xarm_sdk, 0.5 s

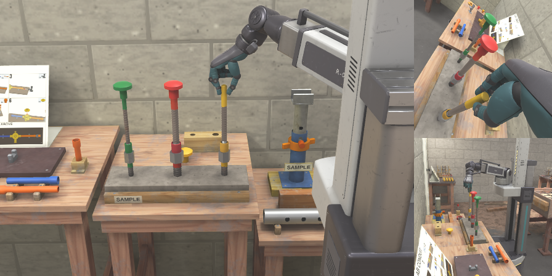R 495 405 1090, 0 -1 -100, 30 95 -1, 11, tips 15 34 121, 23 59 122, 6 60 121, -8 31 77, -18 32 69. Base. Camera -830 449 1566, 90 1 -43, 0 -100 -2
arm.set_servo_cartesian([494.8, 405.2, 1090.4, -179.5, 0.1, 162.6])
arm.set_gripper_position(100)
arm.move_thumb(15.0, 33.7, 120.9)
arm.move_index(23.2, 59.4, 122.1)
arm.move_middle(6.2, 60.0, 121.1)
arm.move_ring(-8.3, 31.0, 77.0)
arm.move_little(-17.9, 31.9, 69.1)
base.move(0.0, 0.0, 0.0)

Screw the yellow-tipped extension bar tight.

arm.set_servo_cartesian([493.8, 406.3, 1090.6, -179.6, 0.6, 102.9])
arm.set_gripper_position(0)
arm.move_thumb(19.7, 64.8, 105.4)
arm.move_index(20.6, 42.8, 115.9)
arm.move_middle(5.5, 47.4, 115.6)
arm.move_ring(-8.1, 29.0, 69.8)
arm.move_little(-15.8, 30.0, 61.0)
